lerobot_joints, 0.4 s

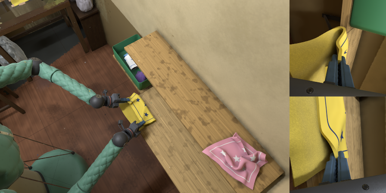R joints 5 11 -11 110 11 -51 -88, 800 -183 818, 85 20 -48, 47 11 88, 3. L joints 41 33 -71 106 -5 -55 -23, 800 7 817, 84 -25 -48, 46 -14 88, 3. Torso joints 744. Base. Camera 595 -554 2079, 23 37 -90, 84 -55 -2
{"right_j1.pos": 5.2, "right_j2.pos": 11.3, "right_j3.pos": -11.0, "right_j4.pos": 109.7, "right_j5.pos": 10.8, "right_j6.pos": -50.6, "right_j7.pos": -88.0, "right_grip.pos": 3, "left_j1.pos": 41.0, "left_j2.pos": 32.6, "left_j3.pos": -71.1, "left_j4.pos": 105.8, "left_j5.pos": -5.5, "left_j6.pos": -55.3, "left_j7.pos": -22.9, "left_grip.pos": 3, "t1.pos": 743.9, "forward.pos": 0.0, "left.pos": 0.0, "turn_left.pos": 0.0}

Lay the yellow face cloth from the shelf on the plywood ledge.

{"right_j1.pos": 3.3, "right_j2.pos": 11.2, "right_j3.pos": -11.0, "right_j4.pos": 109.7, "right_j5.pos": 10.4, "right_j6.pos": -48.6, "right_j7.pos": -88.1, "right_grip.pos": 3, "left_j1.pos": 39.0, "left_j2.pos": 32.3, "left_j3.pos": -71.1, "left_j4.pos": 105.6, "left_j5.pos": -8.5, "left_j6.pos": -54.6, "left_j7.pos": -21.6, "left_grip.pos": 2, "t1.pos": 743.6, "forward.pos": 0.0, "left.pos": 0.0, "turn_left.pos": 0.0}
